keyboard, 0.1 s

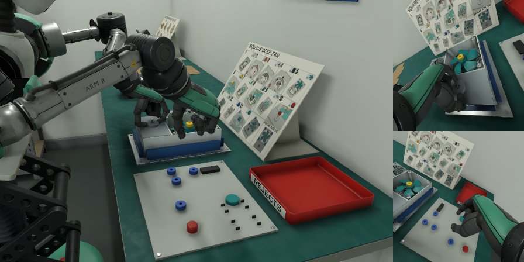R -5 267 581, -13 95 27, 91 1 41, 15, tips 15 26 125, 15 68 125, 6 44 74, -10 40 66, -21 39 59. L -124 368 836, 3 100 -5, -79 0 -62, 19, tips 15 -22 107, 17 -67 108, 6 -45 63, -10 -43 56, -22 -42 51. Base. Camera 433, 1 42 91, 100 -2 0

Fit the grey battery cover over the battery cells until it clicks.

L> r2 x15
